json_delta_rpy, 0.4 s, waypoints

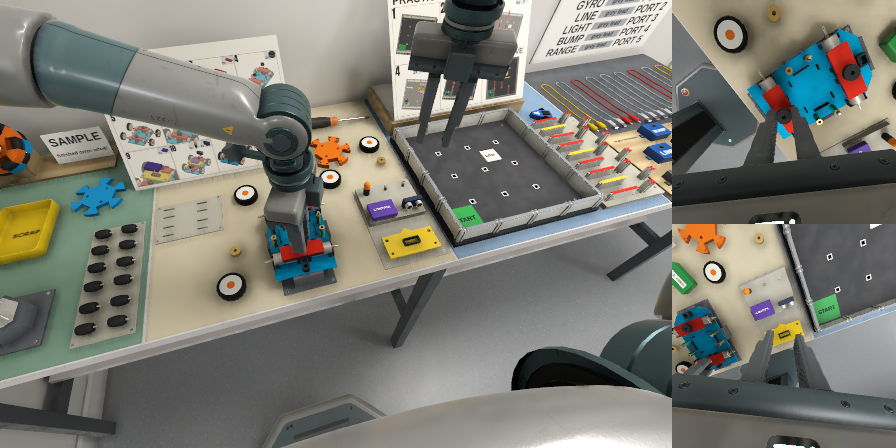R 509 -307 244, 0 0 -100, -50 -87 0, 32. L 461 -49 96, 0 0 -100, 91 -42 0, 22. Base. Camera 127 -22 588, 57 -16 -80, -27 -96 0

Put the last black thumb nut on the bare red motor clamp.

{"right": {"position": {"x": 0.0, "y": 0.1, "z": 0.0}}, "left": {"position": {"x": -0.1, "y": 1.3, "z": -12.5}, "rotation": {"roll": -0.1, "pitch": -0.1, "yaw": 0.0}, "grip": 0.01}, "base": {"forward": 0.0, "left": -0.1, "turn_left": 0.0}}
